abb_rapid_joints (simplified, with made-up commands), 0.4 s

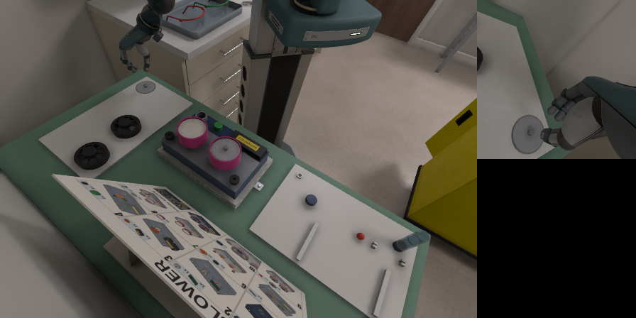R joints 103 46 113 -16 0, -45 -534 85, 0 1 -100, -22 -98 -1, 23, tips 15 28 124, 24 66 125, 6 66 125. Torso joints 738. Base. Camera 716 -421 563, -54 20 -81, 26 96 6
MoveAbsJ [102.7,45.7,113.2,-15.6,0.1], v10, fine, tool0;
g_MoveTo 22.8;
Set_thumb [15.3,27.9,124.2];
Set_index [23.9,65.8,125.4];
Set_middle [6.3,65.7,125.3];
Set_torso [738.2];
Set_base [0.0,0.0,0.0];

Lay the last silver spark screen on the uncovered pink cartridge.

MoveAbsJ [102.8,47.4,112.7,-17.0,-0.3], v30, fine, tool0;
g_MoveTo 22.9;
Set_thumb [15.2,28.0,124.3];
Set_middle [6.2,65.7,125.2];
